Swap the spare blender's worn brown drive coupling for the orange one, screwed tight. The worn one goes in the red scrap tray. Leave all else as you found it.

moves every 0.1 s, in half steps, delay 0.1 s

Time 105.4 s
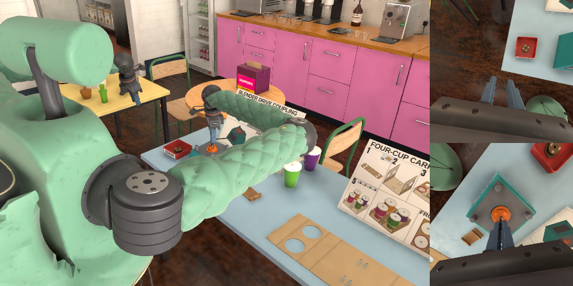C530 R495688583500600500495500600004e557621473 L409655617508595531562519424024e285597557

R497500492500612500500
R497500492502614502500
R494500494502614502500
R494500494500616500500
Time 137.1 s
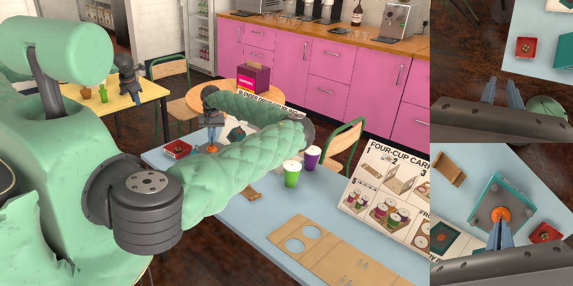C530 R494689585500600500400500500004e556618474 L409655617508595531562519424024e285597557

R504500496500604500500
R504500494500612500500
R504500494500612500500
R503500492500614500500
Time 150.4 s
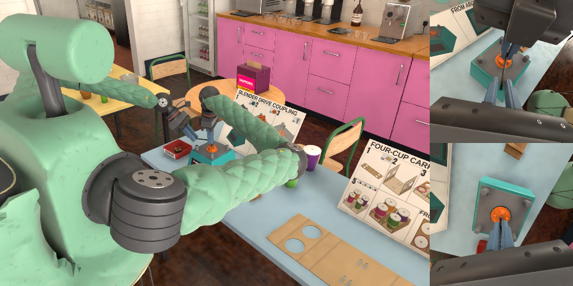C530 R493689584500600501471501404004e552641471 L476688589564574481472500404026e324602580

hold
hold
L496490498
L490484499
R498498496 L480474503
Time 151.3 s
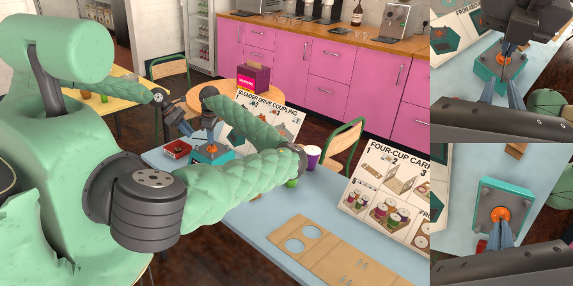C530 R493688583500600500472500404004e552641471 L471682590564575481472500404026e317600578

R522446500502474504500 L508436499513518489500
R536444501504460506500 L535436492521530482500e521502510
R548446501508446507500 L553440490528540474500e537508517
R554454504511434509500 L567452487536546469500e549520522
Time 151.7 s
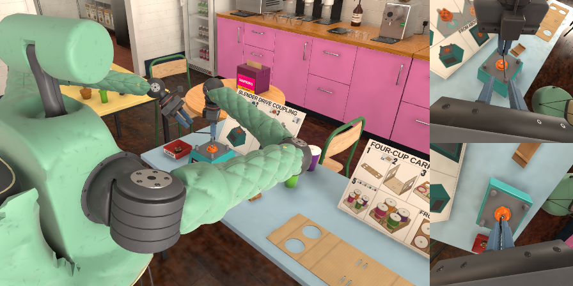C530 R497679584497600501489501401004e556636470 L472669591567571479460511409030e315599576

R556464504513426509500 L571468485541548463500e551530522
R558480504514424507500 L571482485543548461500
R558482502516422505500 L573488487545546459500
R560486504518424505500 L575494485545544459500
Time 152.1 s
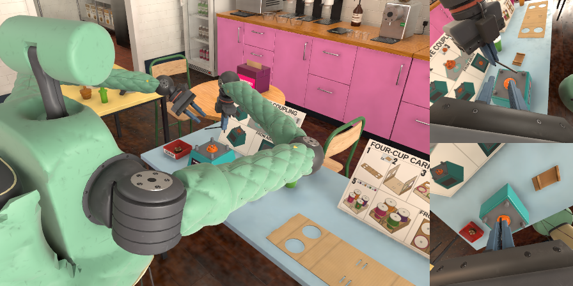C530 R508672585489599506539510408004e562632465 L486663589575560474440546434030e322604580

R562494502520426505500 L577502486547540457500
R568498503522426504500 L581504484549538455500
R570498503524426502500 L586506482551536456500e575588511
R574496503522432502500 L589506484547530459500e582588508
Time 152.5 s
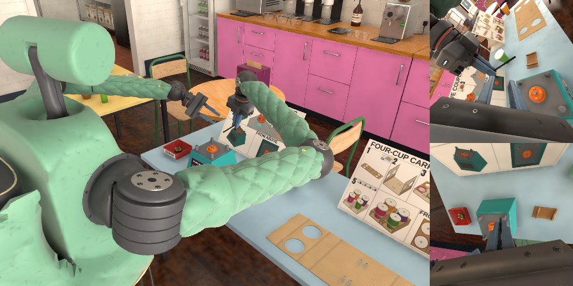C530 R521671587481597512580522444004e568632459 L502663587582547468445579474030e333617583

R574494503522438502500 L590506482543526461500e586590504
R568494503518452499500 L579504486534518468500
R556494502512468499500 L565502489524510480500
R536490501506482498500 L543498491513506489500
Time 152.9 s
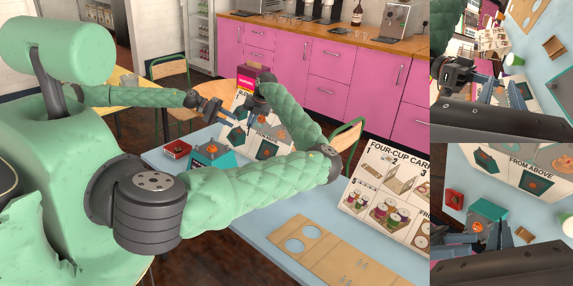C530 R537671588474595516595528487004e571632454 L521665584587535464467594509030e348633584

R522492500504492500500 L525496492506502494500
L510494497
hold
hold
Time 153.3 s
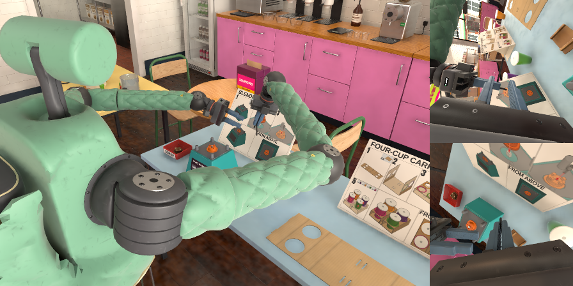C530 R542670589472595517596529496004e572632454 L527665583588532464472595516030e353636584

L500498496
hold
hold
R500496496
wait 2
L509498493
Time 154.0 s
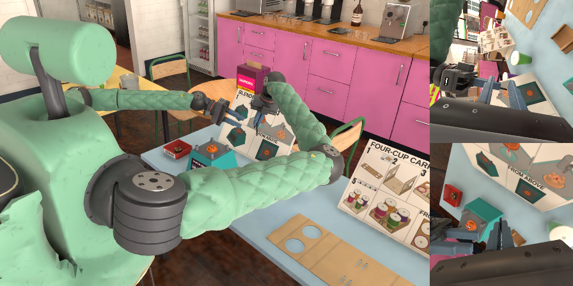C530 R542670589472595517596529496004e572632453 L527665583588532464472595516030e354636584

L519502489502500500500
L536508481502502500500
L548512473504502498500
L552514470
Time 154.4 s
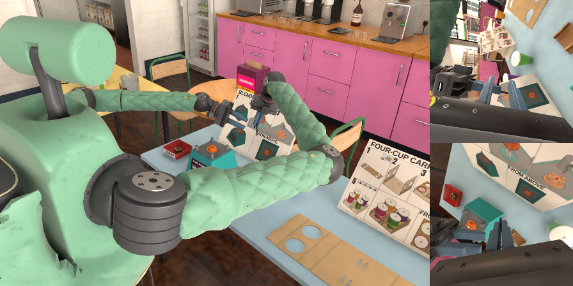C530 R542670589472595517596529496004e572632453 L532667581587532463472595517030e358637585

L550512472e564512501
L538508479502500500500e552508500
L527506482e542516497
L515502489
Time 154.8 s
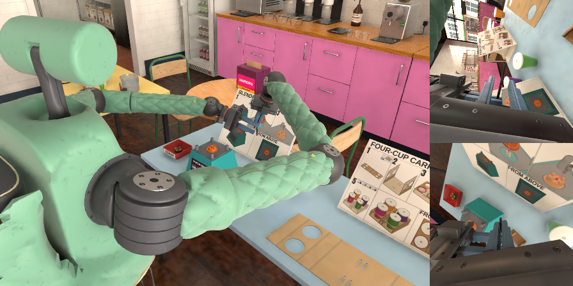C530 R542670589472595517596529496004e572632454 L542670576587532464473594519030e367638585

L509500493
hold
L502498498
L500496498500500500470
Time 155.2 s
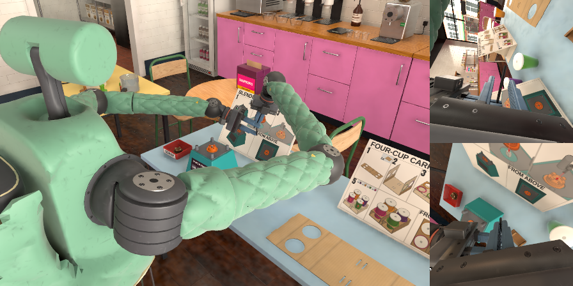C530 R542670589472595517596529496004e572632454 L543671576587532464473594519030e369639585

hold
hold
hold
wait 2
R500496496500500500524
